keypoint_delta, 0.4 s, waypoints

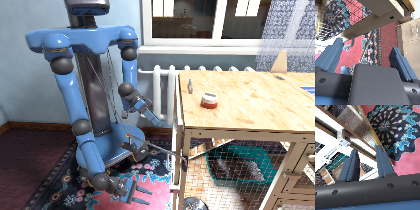R -46 755 484, 90 43 -6, -27 45 -85, 33. L 2 438 626, 68 47 -56, -20 -61 -76, 94. Camera 1222, 0 48 87, 100 0 0

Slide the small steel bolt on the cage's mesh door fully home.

R534520610510462503519465502 L500500500
